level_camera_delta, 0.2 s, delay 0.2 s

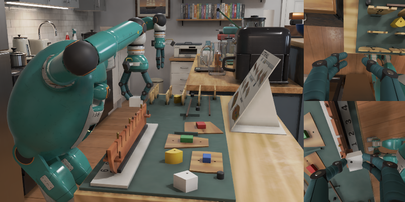R -57 250 1150, -1 100 0, -94 -1 35, 34, tips 0 -26 145, 12 26 147, -12 26 147. L 39 220 1763, 0 100 -1, -16 -1 -99, 34, tips 0 26 145, 12 -25 147, -12 -25 147. Base. Camera 384, 0 23 97, 100 0 0

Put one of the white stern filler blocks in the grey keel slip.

R504509499500500500485t500508498i500494499m500494499 L500500500500500500501t500500501i500500500m500500500 B500500500
